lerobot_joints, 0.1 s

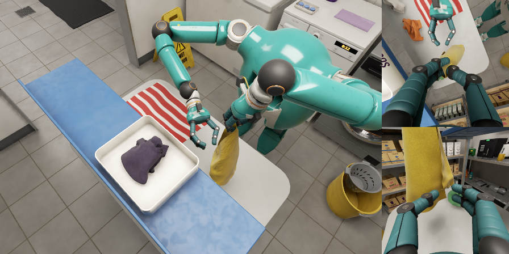R joints 83 71 -80 125 143 12 30, 482 -4 1055, 45 88 -14, 89 -46 0, 24, tips 0 -21 145, 12 20 146, -12 20 147. L joints 135 54 -83 76 -51 95 -155, 476 67 1242, 1 -24 -97, -86 50 -13, 0, tips 0 2 144, 12 1 147, -12 -3 147. Torso joints 459. Base. Camera 845 239 1809, -41 -37 -83, -70 72 2
{"right_j1.pos": 83.2, "right_j2.pos": 71.4, "right_j3.pos": -79.5, "right_j4.pos": 125.4, "right_j5.pos": 143.2, "right_j6.pos": 12.1, "right_j7.pos": 30.2, "right_grip.pos": 19, "right_thumb_x.pos": 0.0, "right_thumb_y.pos": -21.1, "right_thumb_z.pos": 145.4, "right_index_x.pos": 11.5, "right_index_y.pos": 20.1, "right_index_z.pos": 146.2, "right_middle_x.pos": -11.5, "right_middle_y.pos": 19.9, "right_middle_z.pos": 146.6, "left_j1.pos": 135.1, "left_j2.pos": 54.4, "left_j3.pos": -83.4, "left_j4.pos": 76.1, "left_j5.pos": -50.6, "left_j6.pos": 94.8, "left_j7.pos": -155.0, "left_grip.pos": 0, "left_thumb_x.pos": 0.0, "left_thumb_y.pos": 2.0, "left_thumb_z.pos": 144.3, "left_index_x.pos": 11.5, "left_index_y.pos": 0.5, "left_index_z.pos": 146.5, "left_middle_x.pos": -11.5, "left_middle_y.pos": -3.3, "left_middle_z.pos": 146.8, "t1.pos": 459.5, "forward.pos": 0.0, "left.pos": 0.0, "turn_left.pos": 0.0}

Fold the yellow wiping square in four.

{"right_j1.pos": 86.2, "right_j2.pos": 68.9, "right_j3.pos": -82.2, "right_j4.pos": 124.4, "right_j5.pos": 145.0, "right_j6.pos": 14.0, "right_j7.pos": 29.4, "right_grip.pos": 19, "right_thumb_x.pos": 0.0, "right_thumb_y.pos": -21.1, "right_thumb_z.pos": 144.9, "right_index_x.pos": 11.5, "right_index_y.pos": 20.4, "right_index_z.pos": 146.3, "right_middle_x.pos": -11.5, "right_middle_y.pos": 20.2, "right_middle_z.pos": 146.1, "left_j1.pos": 135.1, "left_j2.pos": 54.4, "left_j3.pos": -83.4, "left_j4.pos": 76.1, "left_j5.pos": -50.5, "left_j6.pos": 94.8, "left_j7.pos": -155.0, "left_grip.pos": 0, "left_thumb_x.pos": 0.0, "left_thumb_y.pos": -26.5, "left_thumb_z.pos": 124.2, "left_index_x.pos": 11.5, "left_index_y.pos": 24.4, "left_index_z.pos": 131.4, "left_middle_x.pos": -11.5, "left_middle_y.pos": 22.5, "left_middle_z.pos": 131.0, "t1.pos": 459.5, "forward.pos": -0.1, "left.pos": 0.0, "turn_left.pos": 0.0}
